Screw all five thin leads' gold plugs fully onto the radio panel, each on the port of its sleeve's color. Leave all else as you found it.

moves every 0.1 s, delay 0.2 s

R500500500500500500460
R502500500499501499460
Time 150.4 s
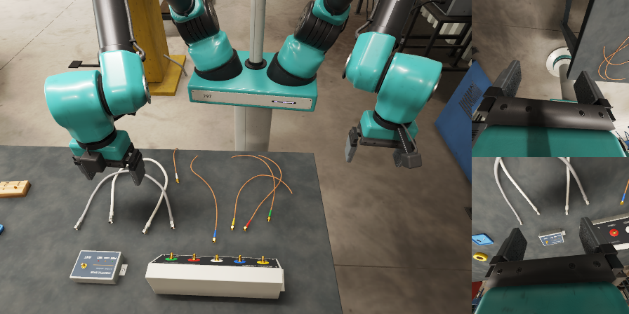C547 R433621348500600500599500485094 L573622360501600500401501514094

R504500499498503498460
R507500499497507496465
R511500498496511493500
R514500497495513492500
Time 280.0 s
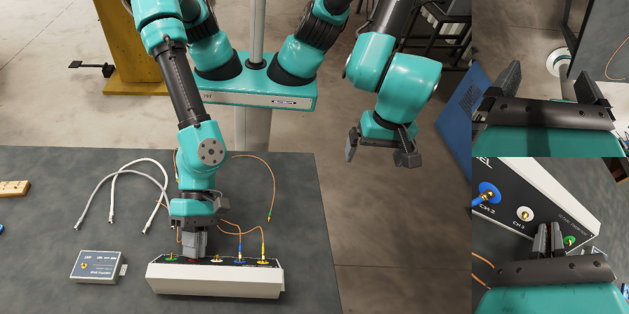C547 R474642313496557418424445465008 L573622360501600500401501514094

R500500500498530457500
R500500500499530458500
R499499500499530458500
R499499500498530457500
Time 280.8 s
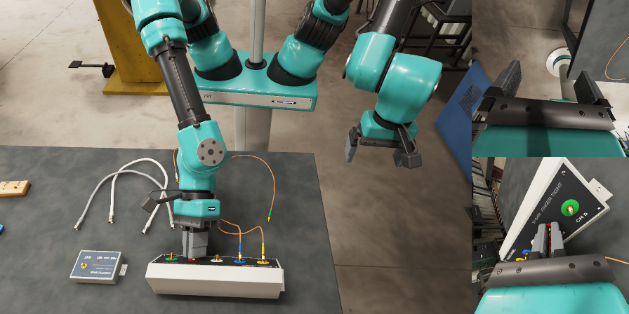C547 R475642313496558418436561546008 L573622360501600500401501514094

R499500500500501499500
hold
hold
hold
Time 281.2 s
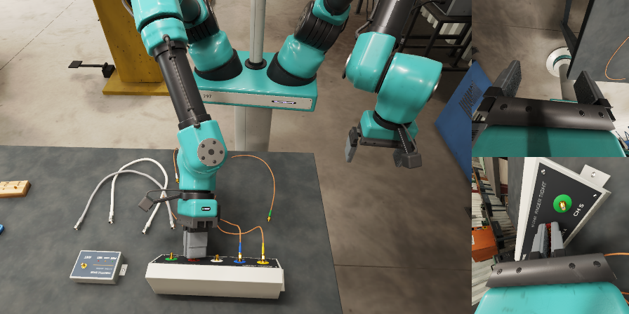C547 R475642313496558418451570552008 L573622360501600500401501514094

R498500500500497505510
R498500500501493511508
R499500500502483524500
R501500500502474536500
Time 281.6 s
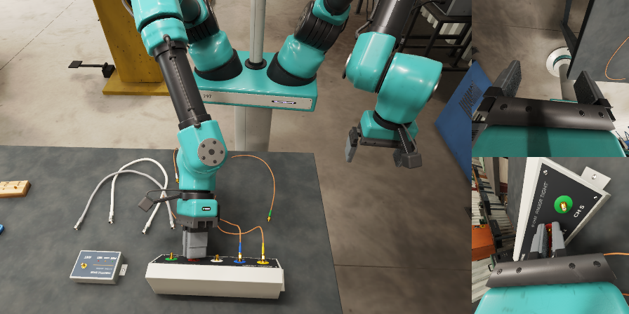C547 R474642313496558418446567550015 L573622360501600500401501514094

R500500500502470542500
R500500500502470542500
R500500500501470542500
R500500500501470542500
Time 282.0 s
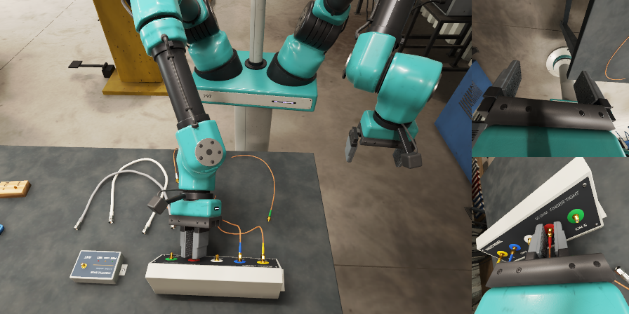C547 R474642313496558419406524522016 L573622360501600500401501514094

R500500500502470542500
R500500500502470543500
R500500500502470543500
R500500500502470542500
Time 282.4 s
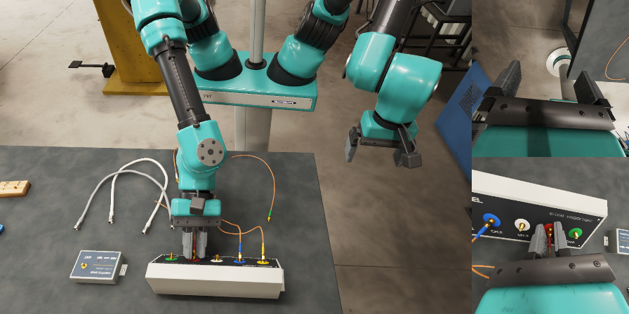C547 R474642313496558418410462478016 L573622360501600500401501514094

R500500500502470542500
R500500500502470543500
R500500500502470542500
R500500500502470542500
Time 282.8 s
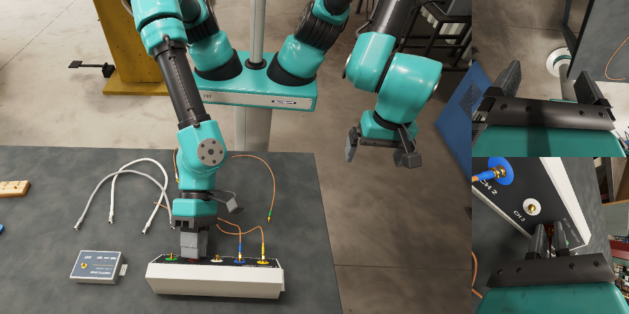C547 R474642313496558418459424449016 L573622360501600500401501514094

R500500500502470542500
R500500500502472539485
hold
R500500500500501499500
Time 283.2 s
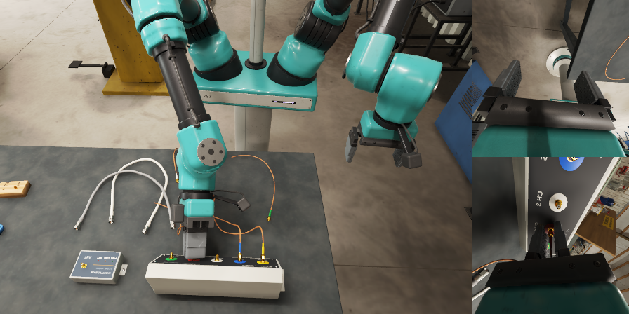C547 R475642313496558418536425445016 L573622360501600500401501514094

R500501500499516478500
R500501500498526464500
R500501500498529458500
R500500500498530457500
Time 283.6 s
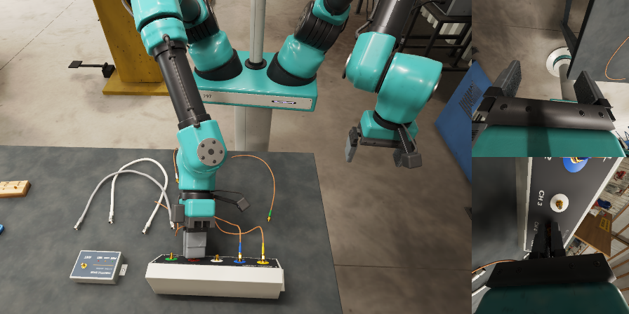C547 R475642313496557418532423445008 L573622360501600500401501514094

R500500500499530458500
R500500500499530458500
R500500500498530457500
R500500500498531457500
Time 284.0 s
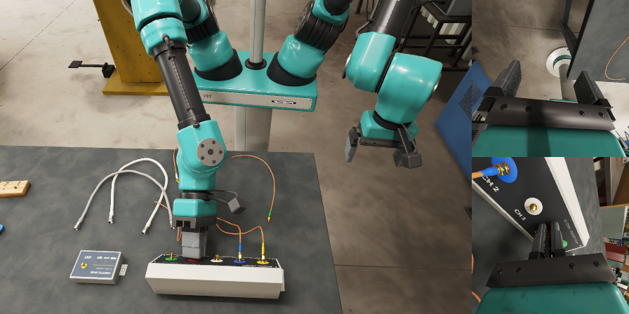C547 R475642313496558418465423447008 L573622360501600500401501514094

R500500500498530458500
R500500500498530458500
R500500500498530457500
R499500500498530457500
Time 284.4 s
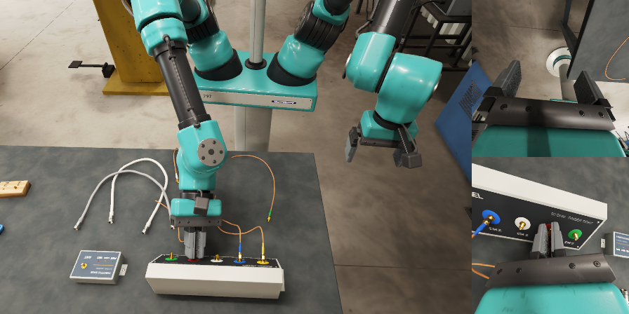C547 R475642313496557418409465480008 L573622360501600500401501514094

R499500500499530458500
R499500500499531457500
R499500500498530458500
R499500500498528461510
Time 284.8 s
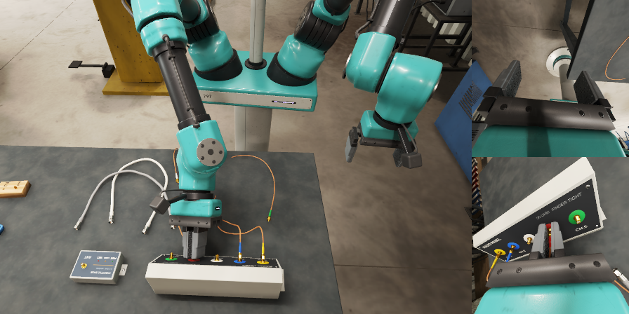C547 R475642313496558419411536530008 L573622360501600500401501514094

R499500500499515480508
R499500500500499502500
R500500500501484522500
R500500500502474536500
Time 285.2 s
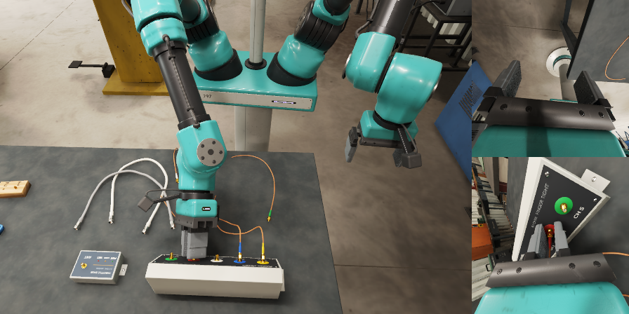C547 R474642313496557418445567550016 L573622360501600500401501514094

R500500500502471541500
R500500500502471542500
R501500500502470543500
R500500500502469543500
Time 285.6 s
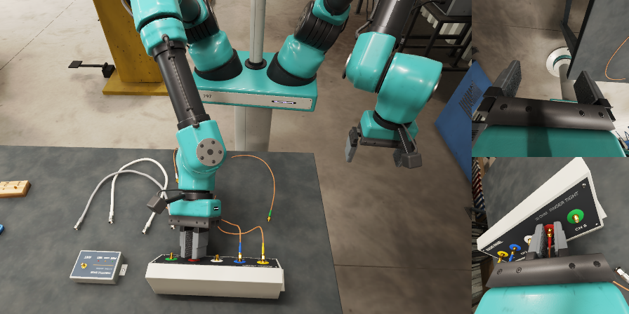C547 R474642313496558418406525523016 L573622360501600500401501514094

R500500500502469543500
R500500500502470542500
R500500500502470542500
R500500500502470542500
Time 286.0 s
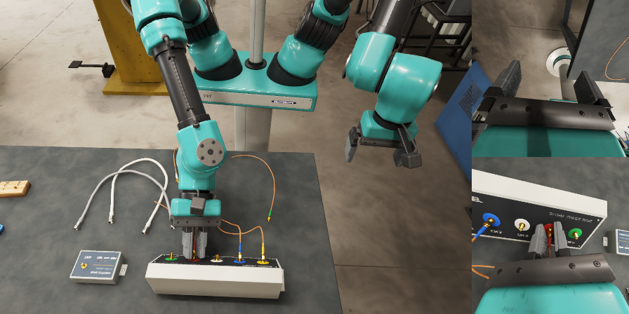C547 R474642313496558418407469483016 L573622360501600500401501514094

R500500500502470542500
R500500500502470543500
R500500500502470543500
R500500500502469543500
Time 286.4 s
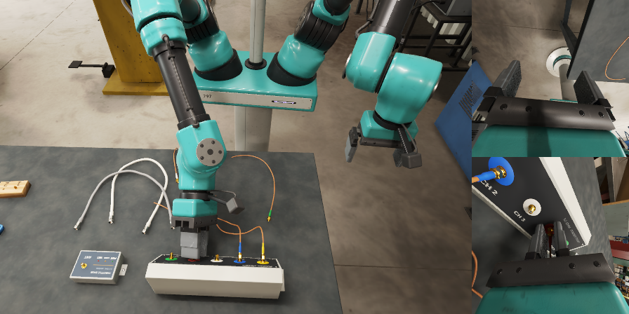C547 R474642313496558418468422446016 L573622360501600500401501514094

R500500500502470542500
R500500500502473538485
R500500500501485520500
R500500500500501499500
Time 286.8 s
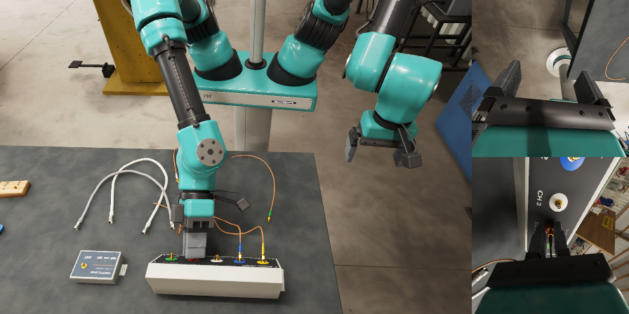C547 R475642313496558418545428447016 L573622360501600500401501514094

R500500500499516478500
R500500500498526464500
R500500500498529459500
R500500500498530457500
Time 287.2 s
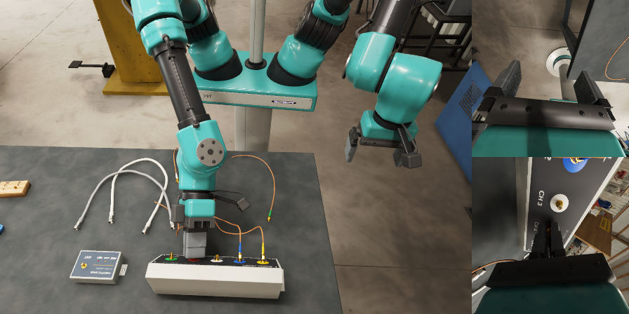C547 R475642313496558418532423444008 L573622360501600500401501514094

R500500500498530457500
R500500500498530457500
R500500500498531457500
R500500500498530458500
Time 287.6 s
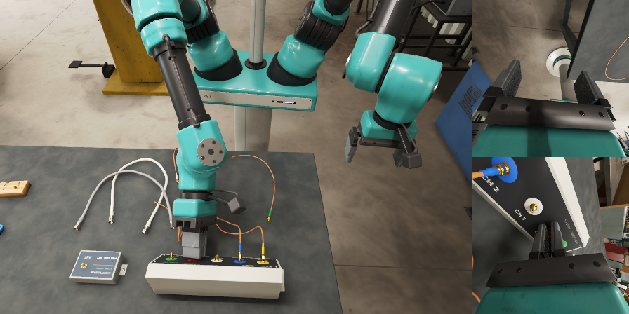C547 R475642313496557418455426450008 L573622360501600500401501514094

R500500500498530457500
R500500500499530458500
R499500500499530458500
R499500500498530457500
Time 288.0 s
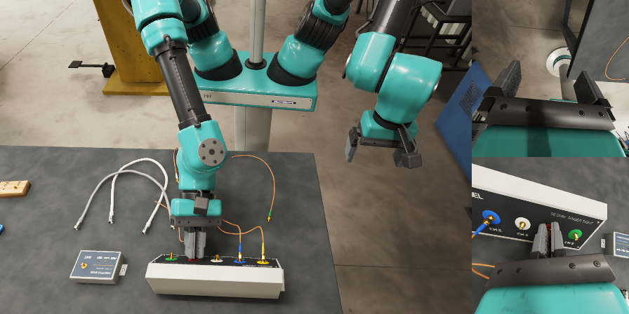C547 R475642313496557418405473485008 L573622360501600500401501514094

R499500500498531457500
R500500500498530458500
R500500500498530458500
R499500500499528461500
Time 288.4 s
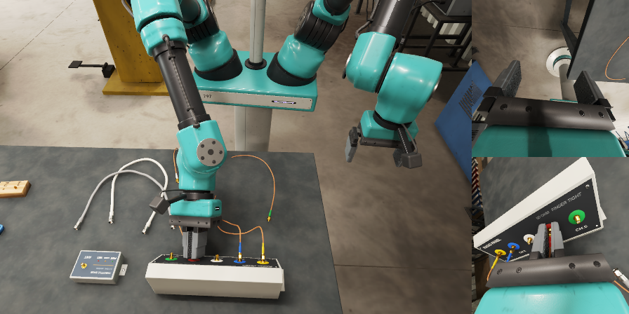C547 R475642313496558418412536530008 L573622360501600500401501514094

R499500500499518475500
hold
hold
hold
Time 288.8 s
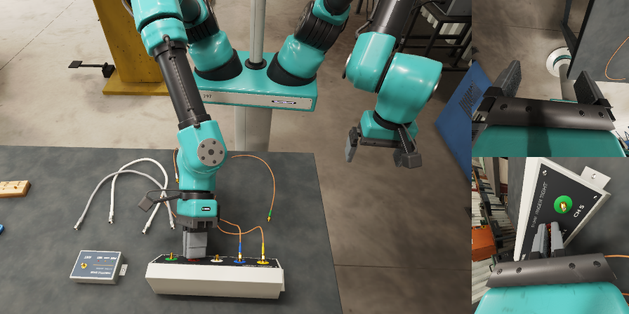C547 R475642313496557418450570552008 L573622360501600500401501514094

R499500500501497504510
R499500500501493510508
R499500500501483524500
R501500501502474536500
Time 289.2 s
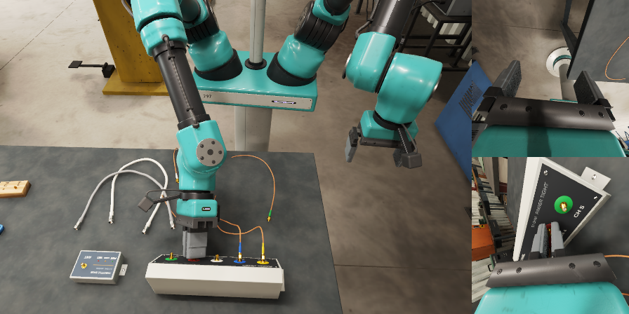C547 R474642313496558419446567550013 L573622360501600500401501514094

R500500501502471542500
R500500500502470542500
R500500500502470542500
R500500500502470542500
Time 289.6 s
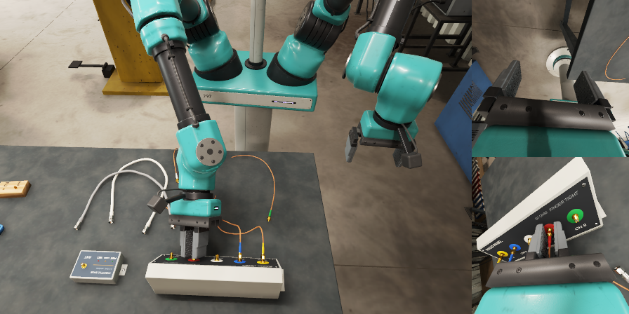C547 R474642313495558419406525523016 L573622360501600500401501514094

R501500500502469543500
R500500499502469543500
R500500500502470543500
R500500500501470542500
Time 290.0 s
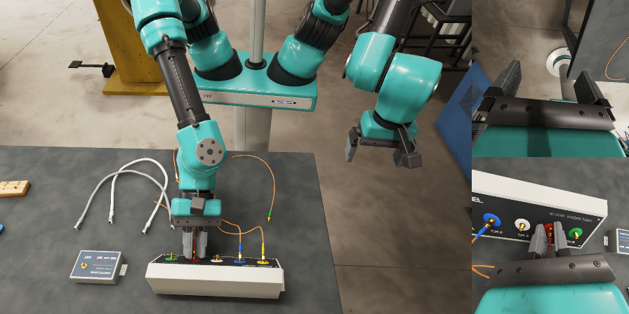C547 R475642313496558419410462477016 L573622360501600500401501514094

R500500500502469542500
R500500500502470543500
R500500500502470542500
R500500500502470542500
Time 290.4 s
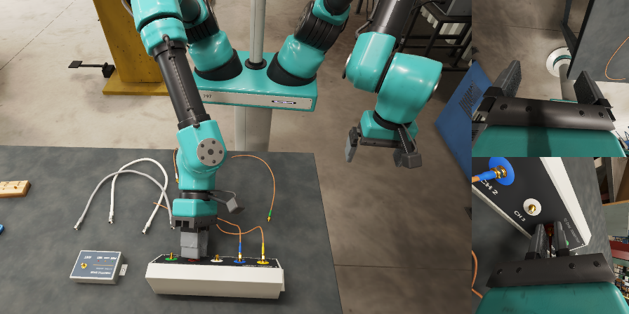C547 R474642313496558418469422446016 L573622360501600500401501514094

R499500500502470543500
R500500500502472539485
R500500500501485520500
R500500500500501499500
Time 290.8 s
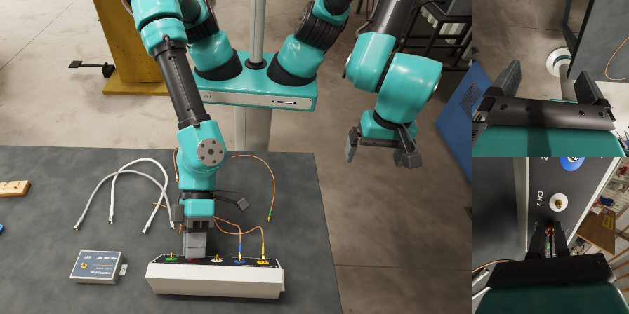C547 R474642313496558418545428447016 L573622360501600500401501514094

R500501500499515479500
R500501500498525465500
R500501500498529459500
R500501500498530457500
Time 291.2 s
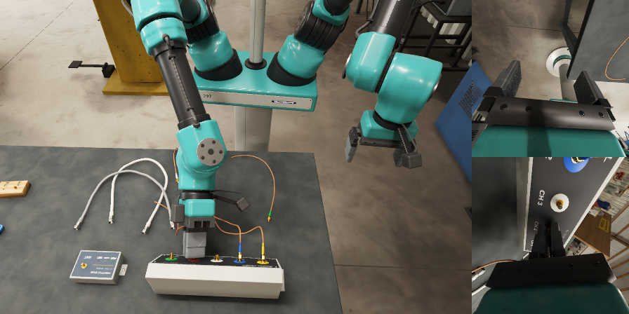C547 R474642313496557418534424445008 L573622360501600500401501514094

R500500500499530458500
R500500500499529459500
R500500500498530458500
R500500500498530458500
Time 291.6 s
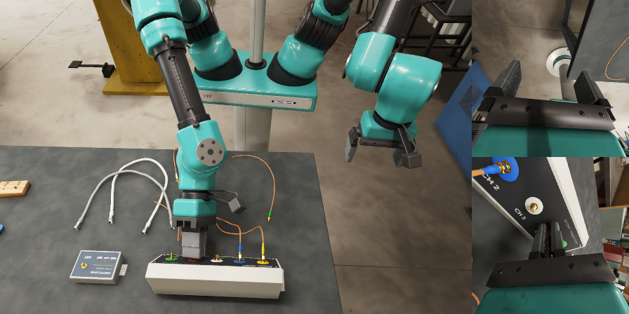C547 R474642313496558419458425449008 L573622360501600500401501514094

R500500500498529458500
R500500500498529459500
R500500500498530458500
R500500500499528461500
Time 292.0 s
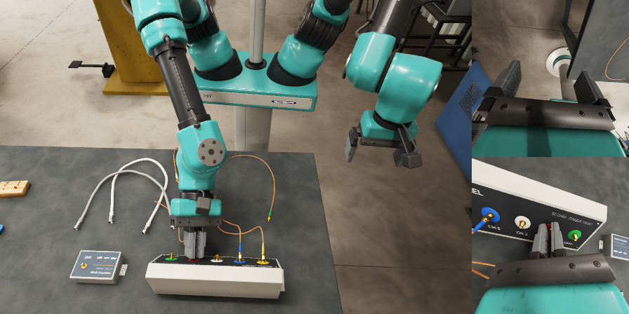C547 R475642313496557418406469483008 L573622360501600500401501514094

R499500500499517476500
R499500500499506492500
hold
hold
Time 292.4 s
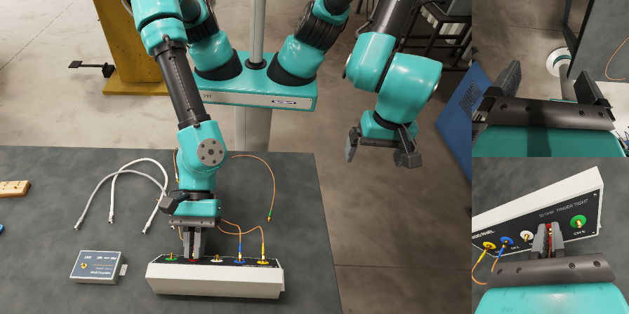C547 R475642313496557418402514514008 L573622360501600500401501514094

R499500500500500500514
hold
hold
hold
hold
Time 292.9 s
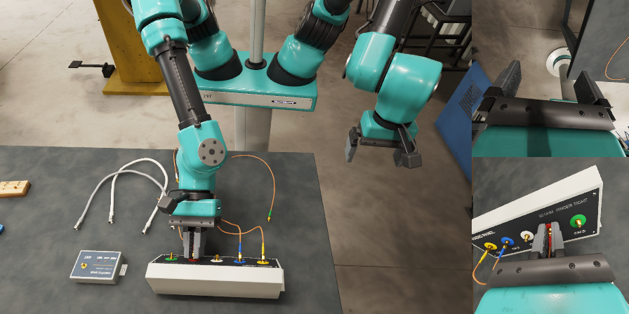C547 R475642313496557418402515515008 L573622360501600500401501514094

R500500500
R501500500501499501500
R500500500501497505500 L500500500
R499500500500495507500
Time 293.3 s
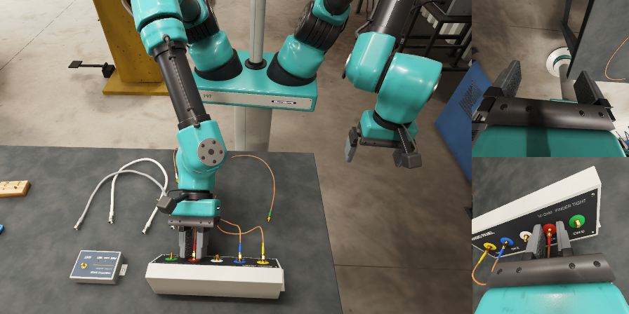C547 R474642313496557418402514515022 L573622360501600500401501514094

R500500500500496505500
hold
hold
hold
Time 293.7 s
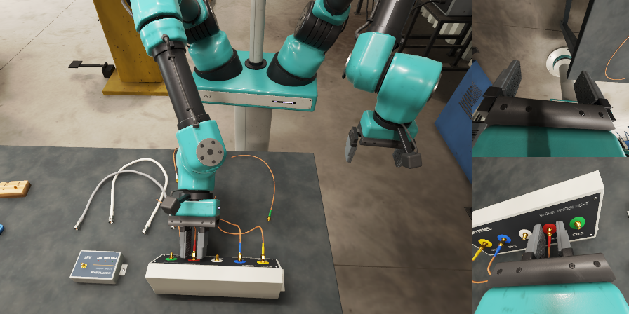C547 R474642313496558418401507510022 L573622360501600500401501514094

hold
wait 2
R500496501
R500492501
R500485502
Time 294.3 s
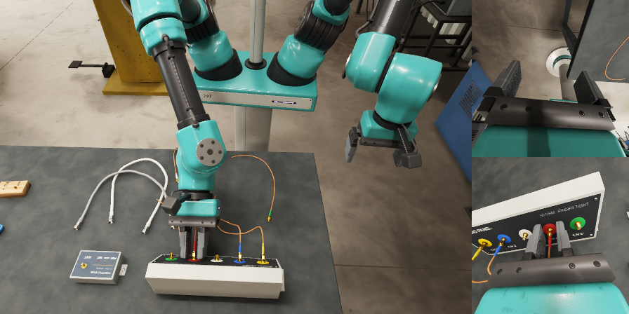C547 R474642313496558418401507510022 L573622360501600500401501514094

R502480504500501500500
R509477509499502500500
R518478514499502500528
R527482519499502500500
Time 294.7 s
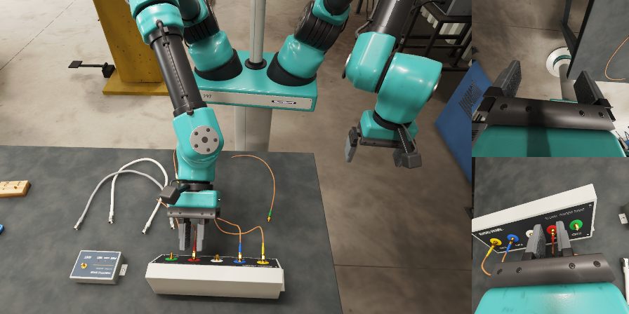C547 R475635314495558418401507511022 L573622360501600500401501514094

R533488523499503501500
R537494525500503501500
R538498525500503501500
R537502525499503501500
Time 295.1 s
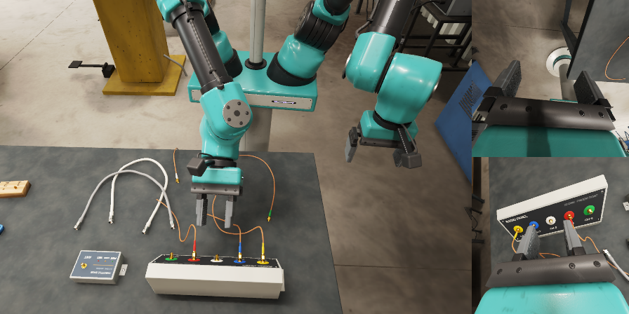C547 R488628323492556418401506514048 L573622360501600500401501514094

R538507526499503502500
R534514523500503502500
R531522521500503502500
R523528517500504503500
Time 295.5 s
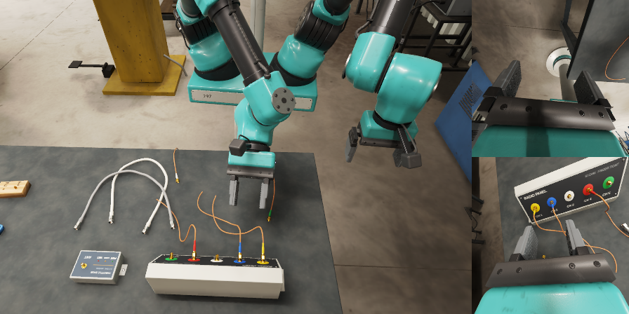C547 R504630335487555418402504518050 L573622360501600500401501514094

R518531513500505503500
R512526508500504502500
R507519505500503501500
R503509503
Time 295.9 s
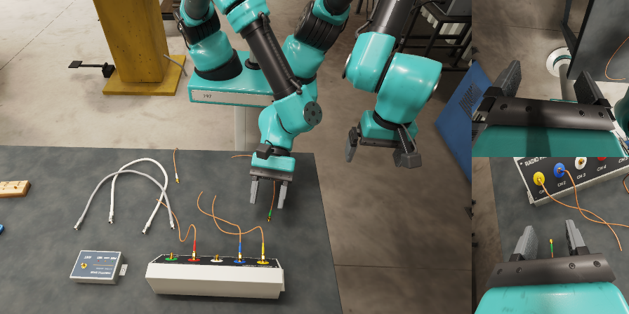C547 R514642341480555419403501525050 L573622360501600500401501514094

R501503501
hold
hold
hold
hold
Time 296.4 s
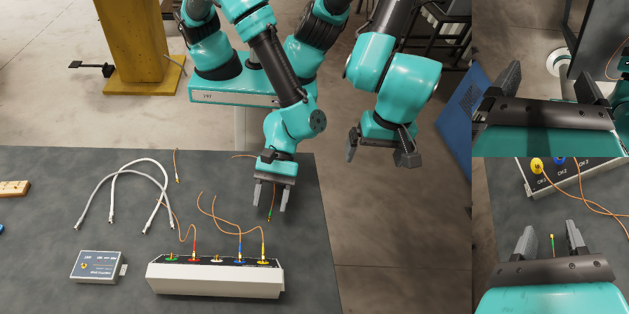C547 R515645342478554419404500526050 L573622360501600500401501514094

hold
R501504500500501500472
R501508500
R502512500
R501514500500501500500
R501512500
R500509500
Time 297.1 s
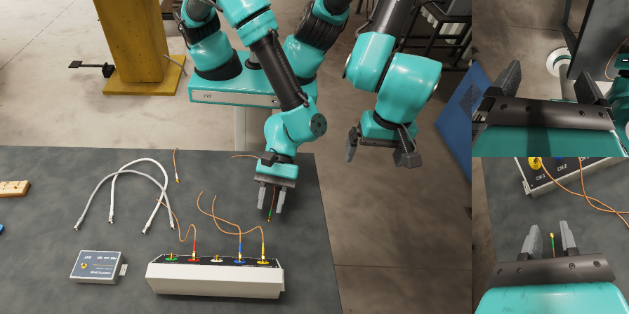C547 R515649342477554419404500527028 L573622360501600500401501514094

R500506500
R500503500
hold
hold
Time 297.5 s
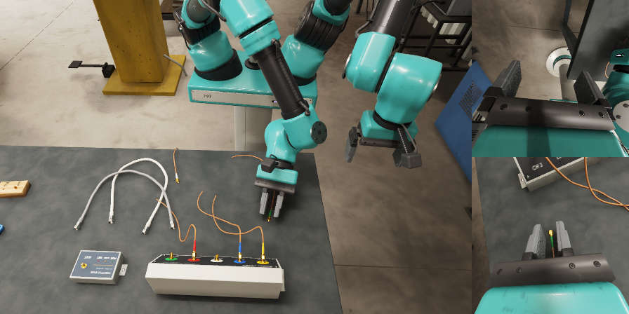C547 R516653342476554419404500528022 L573622360501600500401501514094

hold
hold
R500500500
hold
hold
R500500499500500500478
hold
R500500500
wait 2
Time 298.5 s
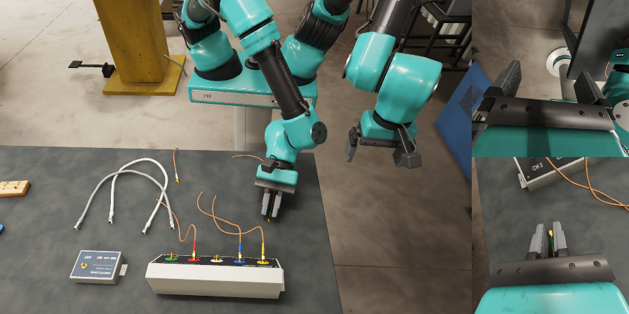C547 R516653342476554419404500528014 L573622360501600500401501514094

hold
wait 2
R500498500
R500494500
R499488499501500501500
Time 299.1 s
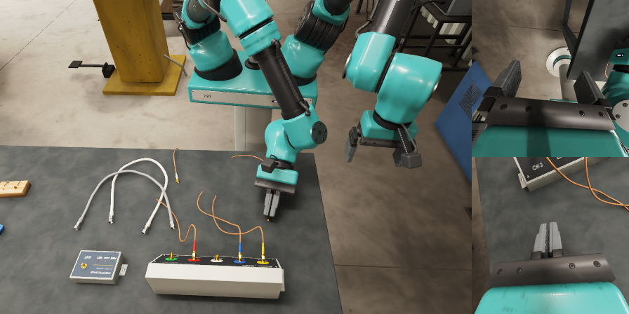C547 R516653342476554419404500528003 L573622360501600500401501514094

R498483499501500503500
R495478498503500505500
R491473496505500507500
R487470494506500509500
